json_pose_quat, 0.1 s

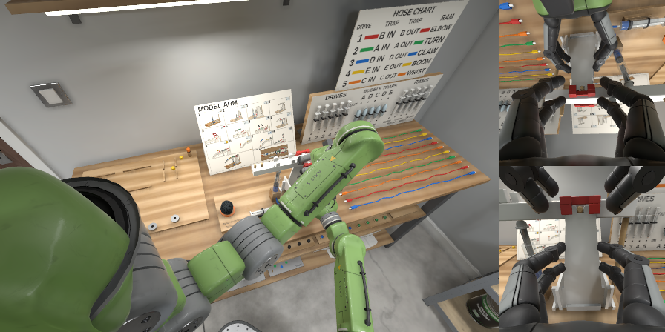R 623 91 146, 71 71 0, 71 -71 0, 44, tips 19 -30 146, 18 30 146, -18 35 146, -18 -35 146. L 613 83 234, 39 32 -86, -61 79 2, 51, tips 18 34 147, 18 -34 147, -18 -34 146, -18 34 147. Base. Head 29 49. Camera 102 37 772, 58 32 -75, 48 -88 0
{"right": {"position": [0.623, 0.091, 0.146], "rotation": [0.273, -0.653, -0.270, -0.653], "gripper": 0.044, "thumb": [0.019, -0.030, 0.146], "index": [0.018, 0.030, 0.146], "middle": [-0.018, 0.035, 0.146], "ring": [-0.018, -0.035, 0.146]}, "left": {"position": [0.613, 0.083, 0.234], "rotation": [0.247, -0.310, 0.914, 0.092], "gripper": 0.051, "thumb": [0.018, 0.034, 0.147], "index": [0.018, -0.034, 0.147], "middle": [-0.018, -0.034, 0.146], "ring": [-0.018, 0.034, 0.147]}, "base": [0.000, 0.000, 0.000], "head": [0.501, 0.848]}

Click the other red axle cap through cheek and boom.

{"right": {"position": [0.623, 0.091, 0.145], "rotation": [0.273, -0.653, -0.271, -0.652], "gripper": 0.029, "thumb": [0.020, -0.015, 0.142], "index": [0.016, 0.009, 0.140], "middle": [-0.020, 0.009, 0.139], "ring": [-0.020, -0.011, 0.140]}, "left": {"position": [0.613, 0.082, 0.241], "rotation": [0.192, -0.192, 0.957, 0.103], "gripper": 0.029, "thumb": [0.018, 0.022, 0.147], "index": [0.018, -0.022, 0.147], "middle": [-0.018, -0.022, 0.146], "ring": [-0.018, 0.022, 0.147]}, "head": [0.503, 0.848]}
